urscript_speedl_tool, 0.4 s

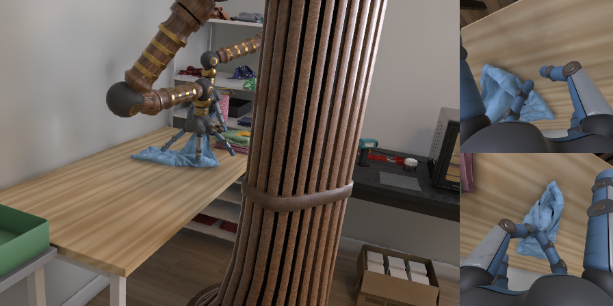R -71 459 1773, 0 100 0, -71 0 -70, 0, tips 0 -10 175, 129 0 171, 0 10 173, -115 0 177. L -82 546 1577, -1 100 9, 8 9 -99, 22, tips 0 22 178, 143 0 159, 0 -20 177, -144 0 159. Base. Camera 1427, 3 32 95, 100 -9 0

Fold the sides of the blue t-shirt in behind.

speedl(in_tool([0.000, 0.000, 0.000, 0.00, 0.00, 0.00]), a=5) # right
rq_move(255) # right
set_thumb([0.000, 0.000, 0.000]) # right
set_index([0.000, 0.000, 0.000]) # right
set_middle([0.000, 0.000, 0.000]) # right
set_ring([0.000, 0.000, 0.000]) # right
speedl(in_tool([-0.043, -0.059, 0.029, 0.14, 0.00, 0.00]), a=5) # left
rq_move(215) # left
set_thumb([0.000, 0.000, 0.000]) # left
set_index([-0.001, 0.000, 0.002]) # left
set_middle([0.000, 0.000, 0.000]) # left
set_ring([0.000, 0.000, 0.000]) # left
set_base([0.000, 0.000, 0.000])
